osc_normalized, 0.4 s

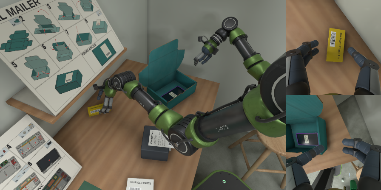R 596 -203 132, 25 23 -94, 13 -97 -20, 42, tips 0 -30 129, 12 29 131, -12 29 131. L 711 350 52, 19 47 -86, 97 -24 9, 76, tips 0 47 146, 12 -46 147, -12 -46 146. Camera 62 541 740, 59 -41 -70, -58 -82 -1

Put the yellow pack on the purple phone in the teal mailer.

[0.000, 0.000, 0.000, 0.000, 0.000, 0.000, 0.34, 0.000, 0.000, 0.000, 0.000, 0.000, 0.000, 0.000, 0.000, 0.000, 0.052, 0.045, -0.062, -0.017, 0.027, -0.027, -0.21, 0.000, 0.000, 0.000, 0.000, 0.000, 0.000, 0.000, 0.000, 0.000]
